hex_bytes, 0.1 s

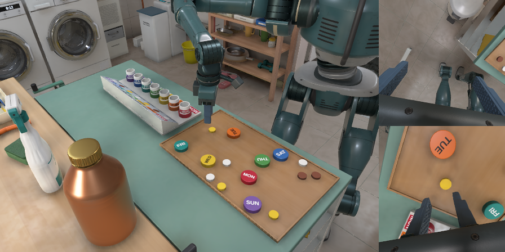R 34 536 732, -1 100 1, -17 0 -99, 37. L 516 362 411, 0 100 0, -89 0 45, 110. Base. Camera 596, -3 62 79, 100 5 0

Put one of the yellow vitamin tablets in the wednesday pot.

81F81983B800800800AA5800800800800800800000800800800
